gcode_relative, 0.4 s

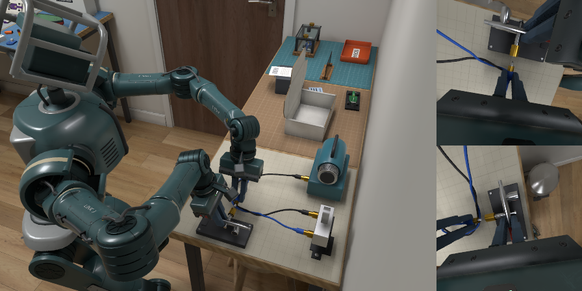R 401 -213 910, 26 -5 -96, -50 -86 -9, 11. L 461 -144 911, -13 -23 -96, -87 50 0, 11. Base. Camera 341 -828 1684, 8 76 -64, 99 -14 -4

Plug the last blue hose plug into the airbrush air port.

T1 G91 G1 X4.4 Y7.7 Z0.2 A1.1 B-0.9 C2.1 S0.4
T2 G91 G1 X-9.0 Y-16.4 Z0.1 A-1.3 B0.8 C-0.3 S0.4
